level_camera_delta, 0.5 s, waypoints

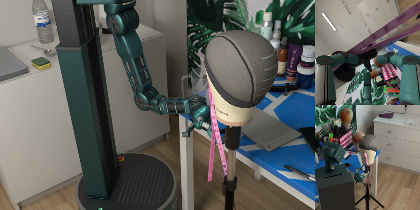R 182 713 1003, 52 0 -85, 75 48 46, 47, tips 0 -32 136, 27 16 137, -27 16 137. Camera 833, -3 51 86, 100 6 0

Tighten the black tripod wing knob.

R500500500500500500482t500508500i492495500m509495500
